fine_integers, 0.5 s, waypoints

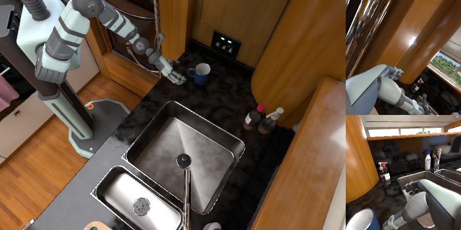R 576 -224 1075, 82 5 -57, 6 -100 0, 81, tips 13 -11 103, 17 90 104, 4 89 105, -11 90 102. L 433 73 1282, 17 -98 -9, -98 -18 5, 81, tips 13 10 103, 18 -89 104, 3 -89 105, -11 -90 102. Camera 423 -833 1856, 9 45 -89, 98 -18 1
57597,-22363,107475,-27649,-835,-14384,8060,1285,-1072,10318,1739,8952,10379,373,8941,10508,-1055,9003,10210,43338,7336,128229,14297,-11428,12527,8060,1259,1027,10332,1776,-8898,10428,334,-8947,10526,-1057,-9014,10208

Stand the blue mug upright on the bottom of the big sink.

62063,-17480,103344,-27357,-1568,-14227,8060,1293,-1020,10287,1733,8956,10376,366,8961,10505,-1048,8961,10252,43408,7324,128173,14299,-11443,12525,8060,1259,1027,10332,1776,-8898,10428,334,-8947,10526,-1057,-9014,10208
